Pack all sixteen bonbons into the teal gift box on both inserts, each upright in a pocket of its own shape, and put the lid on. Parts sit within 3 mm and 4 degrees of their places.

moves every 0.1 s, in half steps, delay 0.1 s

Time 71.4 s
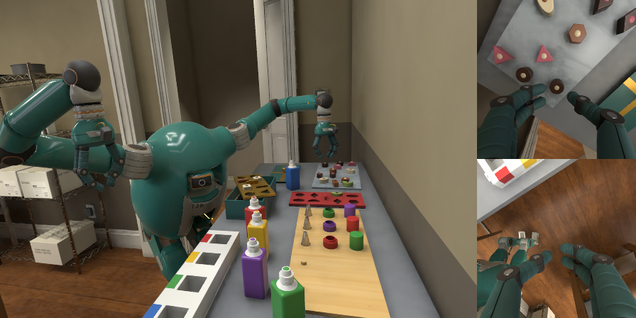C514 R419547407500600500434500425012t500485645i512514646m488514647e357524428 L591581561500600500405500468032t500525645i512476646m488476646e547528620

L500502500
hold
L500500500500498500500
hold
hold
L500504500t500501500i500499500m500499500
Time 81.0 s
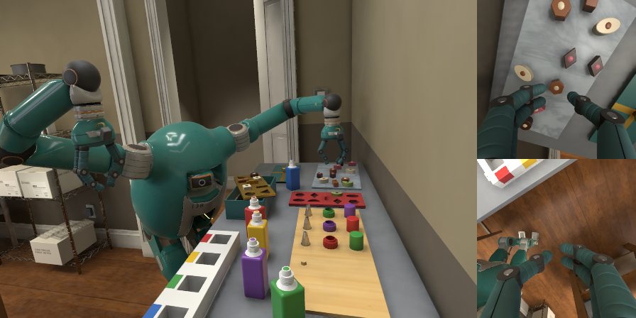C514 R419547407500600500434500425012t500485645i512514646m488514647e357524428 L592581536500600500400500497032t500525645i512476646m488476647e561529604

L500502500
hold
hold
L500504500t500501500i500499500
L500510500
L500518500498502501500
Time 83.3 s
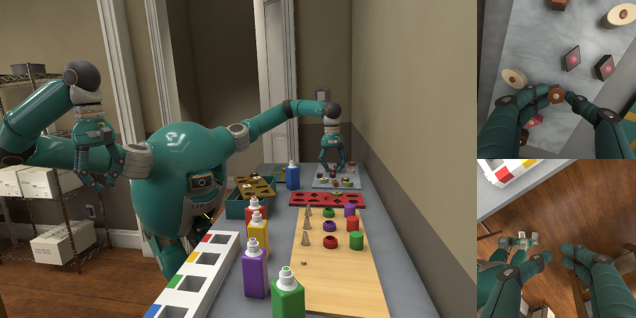C514 R419547407500600500434500425012t500485645i512514646m488514647e357524428 L592587536500600500400500499022t500521645i512481646m488483646e561529604

L497424499
L491406491500498500500
L480404477501494502500t500496499i500503499
L457434450501488502500i500504499m500504499e523496455
L436472425500480500500t500495498e525492443
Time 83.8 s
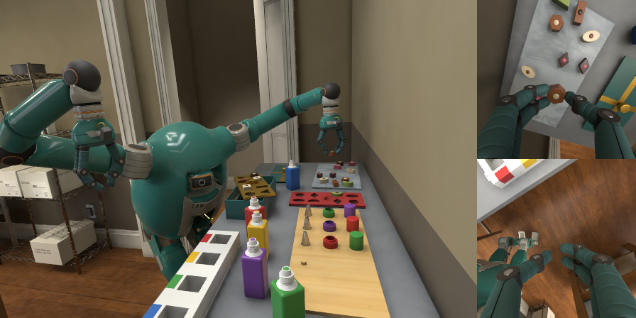C514 R419547407500600500434499425012t500485645i512514646m488514647e357524428 L589565532500600499400500495021t500520645i512481646m488483647e564528598

L424492413502478499500m500505498
L424500413501476502500i500504499
L423500411499476503500
L423500411500476500500m500504499
L423502411500476500500e513490409
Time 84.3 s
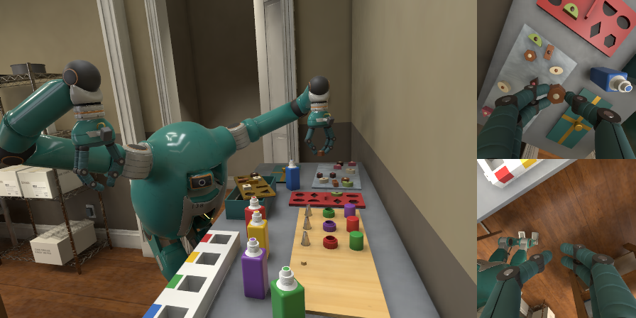C514 R419547407500600500434499425012t500485645i512514646m488514647e357524428 L569563509500600500403500475020t500520645i512482646m488484647e572527577

L423502411498476501500e505486406
L424502413498476501500e500490400
L427510416500478500500e494492402
L446544435500482500500
L467576460498488501500
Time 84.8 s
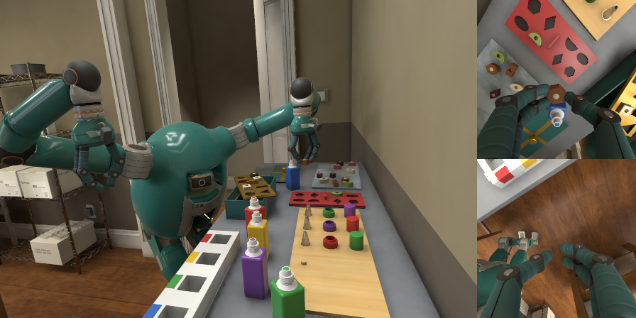C514 R419547407500600500434499425012t500485645i512514646m488514647e357524428 L549565485501600500411501455020t500520645i512482646m488484647e572525552

L486584485
L496572496
L500550500
L500530500
L500514500
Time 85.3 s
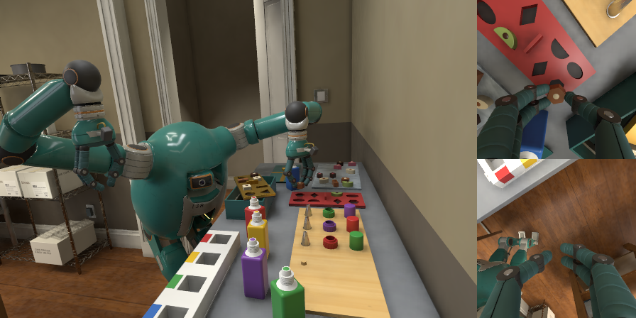C514 R419547407500600500434500425012t500485645i512514646m488514647e357524428 L546583482500600500412500452020t500520645i512482646m488484647e574533551

L500504500
hold
hold
L501508502501500502500
L501518502
L500518500
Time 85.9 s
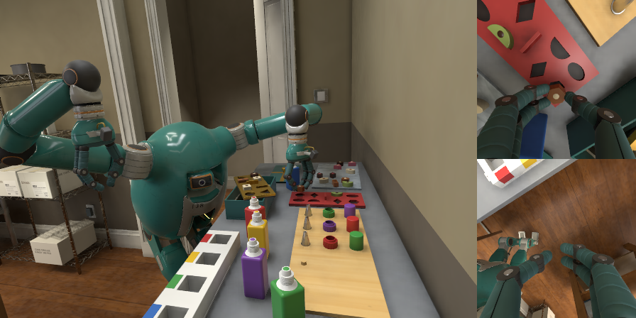C514 R419547407500600500434500425012t500485645i512514646m488514647e357524428 L546585482500600500412500452020t500520645i512482646m488484647e574534551

L500512500
L500508500
L500508500
hold
L499504498
